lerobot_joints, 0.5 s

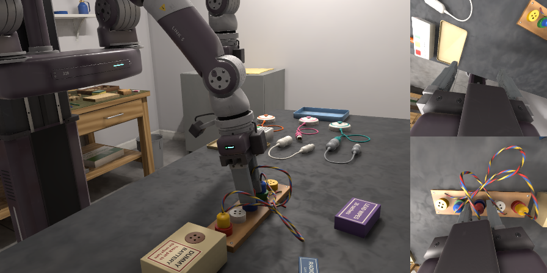R joints -13 61 27 54 1 27 5, 580 -69 46, 17 5 -98, 12 -99 -3, 36. L joints -5 28 19 108 0 25 12, 423 160 182, 0 0 -100, 13 -99 0, 94. Torso joints 790. Camera 816 -615 341, -49 82 -29, 87 50 -6
{"right_j1.pos": -12.8, "right_j2.pos": 60.9, "right_j3.pos": 27.5, "right_j4.pos": 53.9, "right_j5.pos": 1.0, "right_j6.pos": 27.3, "right_j7.pos": 4.9, "right_grip.pos": 38, "left_j1.pos": -4.6, "left_j2.pos": 27.9, "left_j3.pos": 19.2, "left_j4.pos": 107.7, "left_j5.pos": 0.4, "left_j6.pos": 25.2, "left_j7.pos": 11.6, "left_grip.pos": 100, "t1.pos": 790.4}

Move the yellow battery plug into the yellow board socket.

{"right_j1.pos": -12.8, "right_j2.pos": 58.6, "right_j3.pos": 26.6, "right_j4.pos": 55.0, "right_j5.pos": 0.7, "right_j6.pos": 31.0, "right_j7.pos": 5.3, "right_grip.pos": 38, "left_j1.pos": -4.6, "left_j2.pos": 27.8, "left_j3.pos": 19.2, "left_j4.pos": 107.8, "left_j5.pos": 0.4, "left_j6.pos": 25.1, "left_j7.pos": 11.6, "left_grip.pos": 100, "t1.pos": 790.6}
